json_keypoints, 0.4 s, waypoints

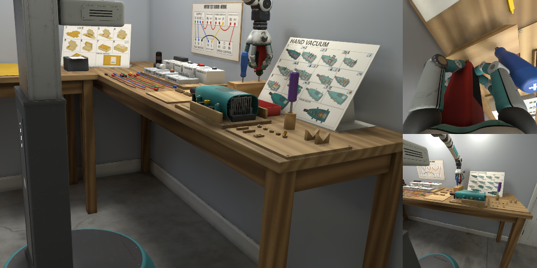R 791 11 989, 2 0 -100, -21 98 -1, 37, tips 0 -29 145, 19 0 143, 13 20 145, -16 19 145, -31 -11 146. Base. Camera -278 -1449 1179, 47 84 -27, 88 -47 4
{"arm": {"points": [787.8, 11.4, 1108.9, 796.6, -16.4, 989.1, 784.7, 38.8, 988.7], "thumb": [0.0, -29.4, 145.0], "index": [19.0, 0.0, 143.1], "middle": [13.3, 20.2, 144.7], "ring": [-16.1, 19.3, 144.6], "little": [-30.7, -10.7, 145.6]}, "base": [0.0, 0.0, 0.000]}

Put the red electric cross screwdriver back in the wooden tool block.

{"arm": {"points": [787.4, 11.5, 1107.5, 794.8, -10.6, 987.8, 785.4, 32.5, 987.4], "thumb": [0.0, -30.4, 145.1], "index": [19.0, 0.0, 144.1], "middle": [13.4, 19.3, 144.7], "ring": [-16.1, 18.4, 144.6], "little": [-30.7, -10.6, 146.7]}, "base": [0.4, 0.5, 0.000]}
